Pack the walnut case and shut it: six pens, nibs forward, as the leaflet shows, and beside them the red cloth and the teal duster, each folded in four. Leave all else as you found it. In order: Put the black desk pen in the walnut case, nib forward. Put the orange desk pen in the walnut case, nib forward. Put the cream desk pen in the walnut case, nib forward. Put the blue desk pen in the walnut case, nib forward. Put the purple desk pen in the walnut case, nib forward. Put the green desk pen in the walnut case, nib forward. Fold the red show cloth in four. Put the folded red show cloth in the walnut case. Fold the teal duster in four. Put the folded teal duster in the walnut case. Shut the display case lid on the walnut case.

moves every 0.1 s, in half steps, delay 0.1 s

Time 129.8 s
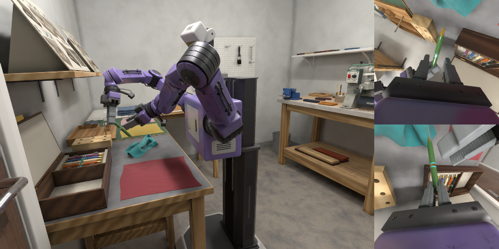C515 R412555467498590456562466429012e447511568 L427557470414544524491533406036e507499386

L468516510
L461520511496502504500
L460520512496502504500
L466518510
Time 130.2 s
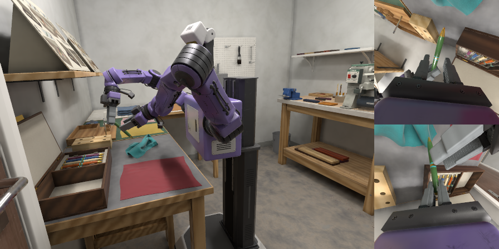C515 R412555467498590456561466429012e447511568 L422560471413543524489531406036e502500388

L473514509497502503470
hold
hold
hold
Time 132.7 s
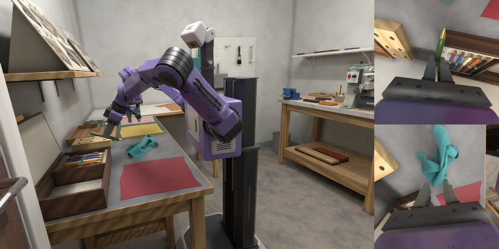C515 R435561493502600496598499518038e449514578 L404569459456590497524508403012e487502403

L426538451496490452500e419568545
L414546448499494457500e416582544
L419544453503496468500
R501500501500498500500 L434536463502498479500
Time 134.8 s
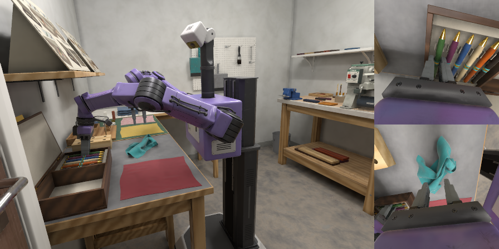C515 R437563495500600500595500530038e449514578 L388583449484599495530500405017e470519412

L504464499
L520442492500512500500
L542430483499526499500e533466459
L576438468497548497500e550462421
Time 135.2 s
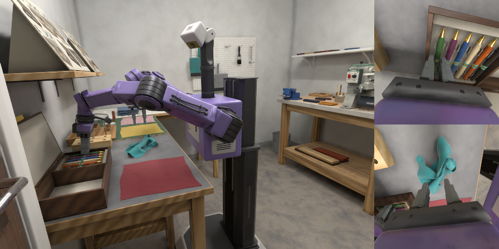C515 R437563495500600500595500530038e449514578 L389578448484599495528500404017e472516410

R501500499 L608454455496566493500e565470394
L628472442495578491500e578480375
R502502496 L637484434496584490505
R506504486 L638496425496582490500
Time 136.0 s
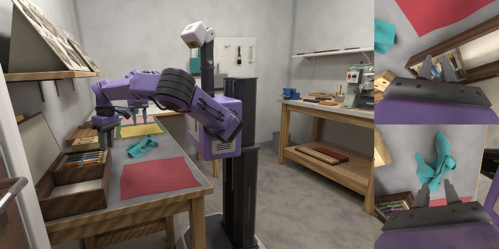C515 R440565488500600500596500529040e447513572 L425572429489599501454496411030e497516376

R557542367500506500500e475482369 L625518399495568491504e610562407
R560544361500506500500e481486358 L626520401495568491500e615570419
R563544358499506501500e489490352 L626520401495568491505e619576429
R560544361499506501500e498498356 L625520402495568491500e623584439
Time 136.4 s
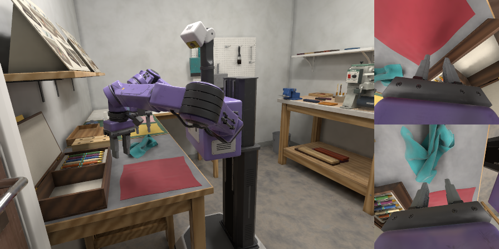C515 R448572469500600501596500526041e444510552 L443574414493600502427496432039e514526363

R557542367499506501503e506504362 L625518402495568491500
R547536389 L620518403495566491500
R536526415497504500500 L616518407495562491505
R523516449 L595516423496552493500
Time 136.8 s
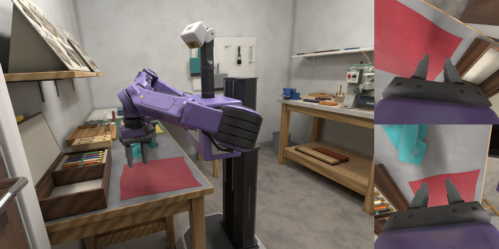C515 R456577451500600501597500524044e445510533 L461577400497600501409498460044e533539356

L573512444496540493500
L544508468
L522504483
hold
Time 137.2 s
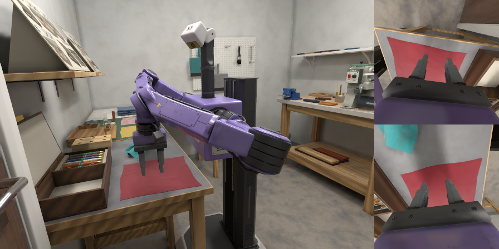C515 R457578448500600500597500523044e446511530 L470578393499600501403499475044e541548355

hold
L501500499
hold
B499500500
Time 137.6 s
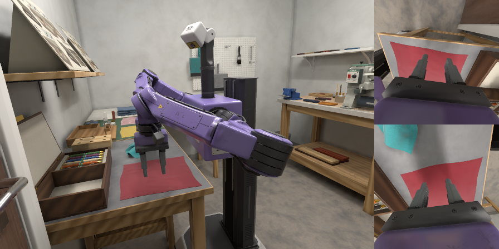C515 R457578448500600500597500523044e446511530 L471578392500600500403500476044e542548355

B491500500
B475500500
B458500501
B447500501
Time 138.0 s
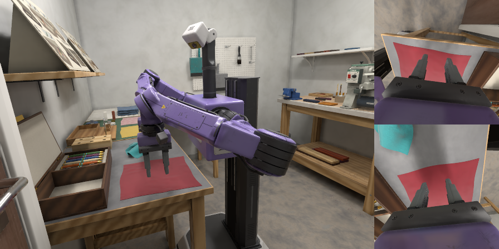C515 R464579449501600500597499523044e454511532 L478579394501600500403501476044e550548357

B445500501
B450500501
B463500501
B481500500
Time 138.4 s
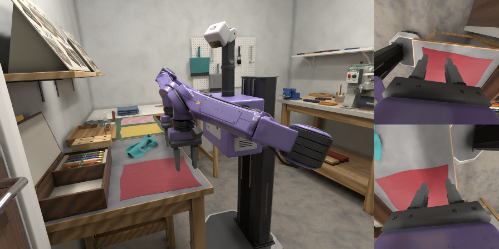C515 R485578455500600500597500524044e473511537 L499578399500600500403500476044e569548362

hold
hold
hold
hold
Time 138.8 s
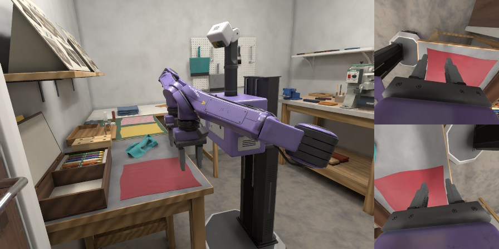C515 R485579455500600500597500523044e474511537 L499578399501600500403501476044e570548363

hold
hold
hold
hold
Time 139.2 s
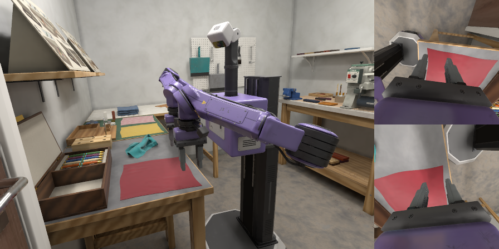C515 R486578455500600500597500523044e474511537 L499578399500600500403500476044e570548363

hold
R503516506 L505516506
R504536510500498503500 L508536512500500503500
R505566517 L513566520
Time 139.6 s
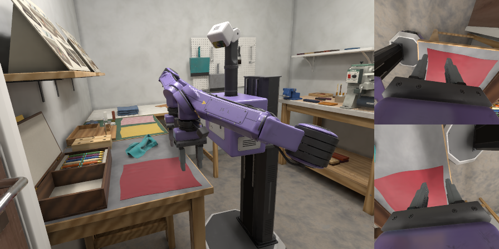C515 R486581455499600500597501524044e474511537 L500581400500600500403500476044e571549363

R508582520500498503500e481526503 L517584525498502504500
R506582519500498503500e480528502 L516582523
R505570514e482528498 L512570516
R502550509 L505550509500500503500
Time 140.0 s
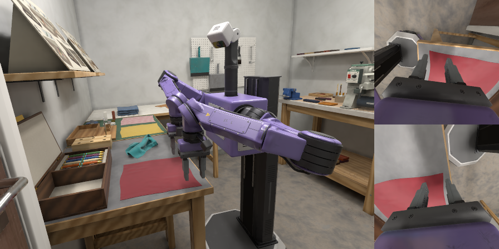C515 R487593458498600500597502525044e471515537 L502593403498600499403498477044e574554363

R501534504 L503534503
R500520500 L501520501
R499510499500500500490 L499510501500500500490
R497504500 L499504501500500500500
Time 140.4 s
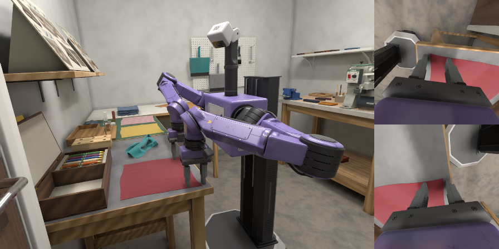C515 R487596458498600500597502525039e470516537 L502596403498600499403497476036e575555363

R497502500499500501484 L497502500500500500487
hold
R497502500500500503490 L496502498500500503490
R497502500498500504490 L496502498498500504500
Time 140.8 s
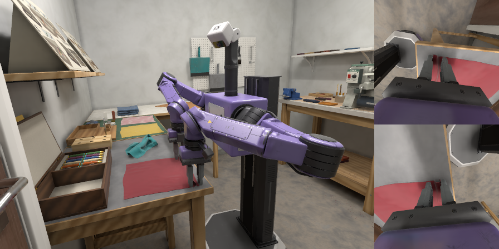C515 R487596458497600499597503525013e470516537 L502596403497600499403497476013e575555363

R496502498498500507493 L496502498498500507493
R496502498498500510493 L496502498498500510493
R496504498497500511500 L494506497498500513500
R496504498498500510500
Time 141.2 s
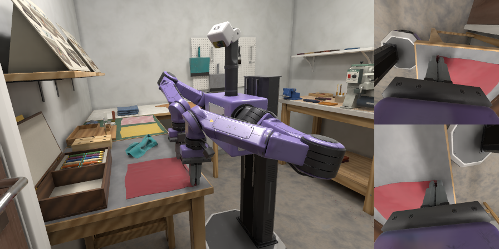C515 R486596458493600498597507525006e471515536 L501595404493600498403492477006e577557364

R494504500
L494506497
R493502498
R489492497501500499500 L489496497500500497490
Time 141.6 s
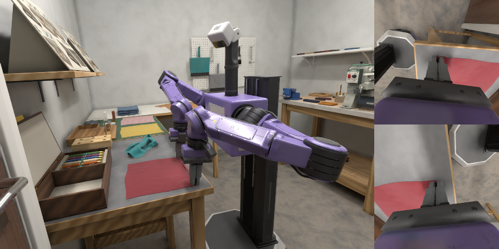C515 R486595458490599497596510525006e472514537 L501596403490599498403490477003e578558364

R482478495502500496500 L485480495500500494500
R472458493502500490500 L475458493502500490500
R466442493503500486500 L466440493503500486500
R466440493503500486500e494504511 L466438493503500486500
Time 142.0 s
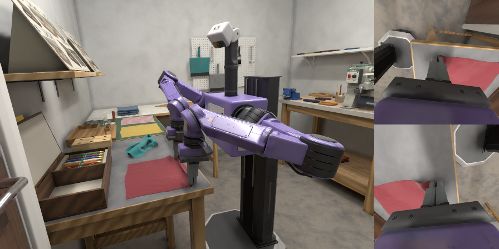C515 R483591457494600498597506525006e471514538 L498591402494600499403493477003e573553363

R472448493503500486500 L471446494503500486500
R482466495 L480464496
R489480497
hold
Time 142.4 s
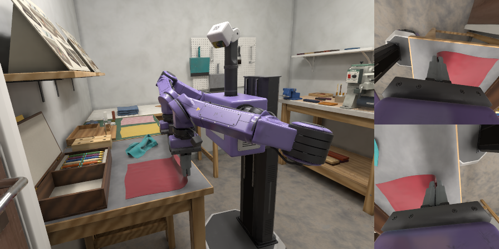C515 R479585456500600500597500525006e471515538 L494585402499600500403499477003e567546362

hold
hold
hold
R485490498 L483490496
R466478493 L465478491
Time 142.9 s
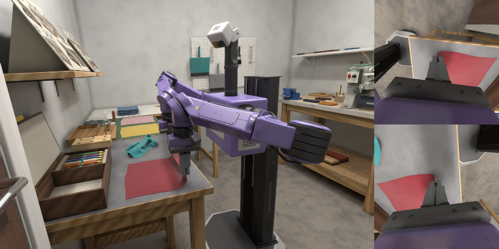C515 R478584456500600500597500525006e471515539 L493584401500600500403500477003e566545362

R437462485 L434462484
R413454479 L410456479
R392464474e494520476 L389464474
R382484472e489534470 L379484472500500500500
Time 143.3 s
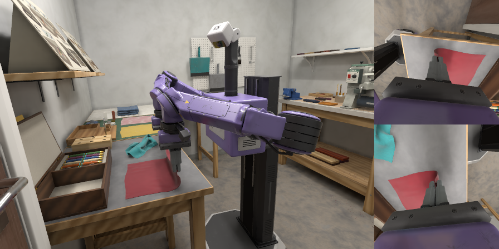C515 R468578453500600500597500525006e471515537 L483579399500600500403500477003e558537364

R381512474e483548464 L378512471
R386538474e482556460 L382536472
R398554477 L396554476
R414562481 L412560478
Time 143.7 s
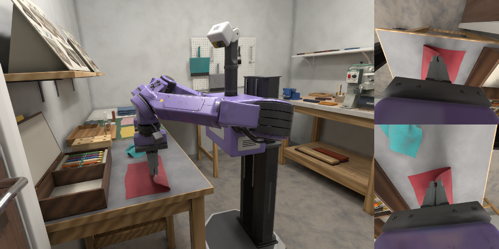C515 R451581449501600500597499525006e469522531 L466581395501600500403501477003e544532367

R433564486 L430564483e446516512
R450562489 L447562486e454520509
R464554493 L462554491e471520504
R475542493499500501522 L475544493499500501525e479516503
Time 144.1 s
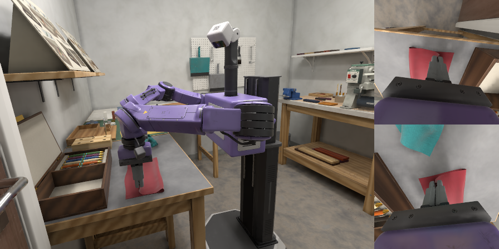C515 R442591447500600500597500525012e467529527 L456591392500600500403501477003e537534369

R482528495 L482528495
R486514497 L486514497
R486506497 L486504497
R479500495 L480502496
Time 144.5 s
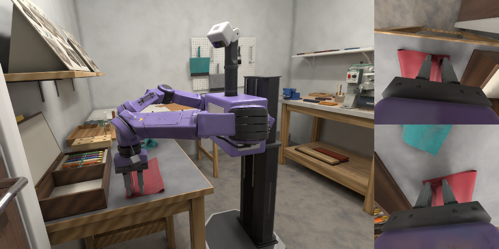C515 R440594447500600500597500525028e467532526 L454594391500600500403500477028e534535369

R464496490 L469500493
R454486488 L458494490500498500500
R469452496 L462468491500488500500
R501414507e510466505 L475442496500474500505
